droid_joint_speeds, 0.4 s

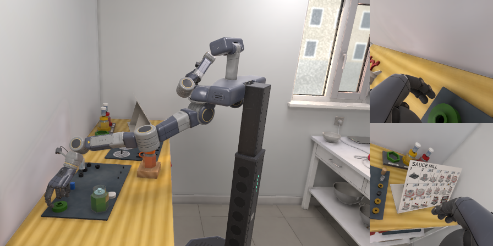R joints -36 103 47 110 -80 -116 -67, 416 -264 402, 0 0 -100, 100 0 0, 96, tips 15 -12 123, 21 106 124, 4 106 125, -13 107 122, -28 104 102. L joints 66 75 -91 36 44 -66 78, 454 725 53, 0 1 -100, 9 -100 -1, 68, tips 15 -6 124, 24 -88 126, 6 -89 126, -10 -40 66, -22 -39 59. Torso joints 638. Base. Camera -497 1353 739, 48 -83 -30, -85 -52 6

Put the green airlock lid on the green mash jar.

[0.00, 0.00, 0.00, 0.00, 0.00, 0.00, 0.00, 0.00, 0.000, 0.000, 0.000, 0.000, 0.000, 0.000, 0.000, 0.000, 0.000, 0.000, 0.000, 0.000, 0.000, 0.000, 0.000, -0.07, -0.10, 0.01, -0.16, -0.04, 0.13, 0.00, 0.29, 0.000, 0.000, 0.000, 0.000, 0.000, 0.000, 0.000, 0.000, 0.000, 0.000, 0.000, 0.000, 0.000, 0.000, 0.000, 0.000, 0.000, 0.000, 0.000]
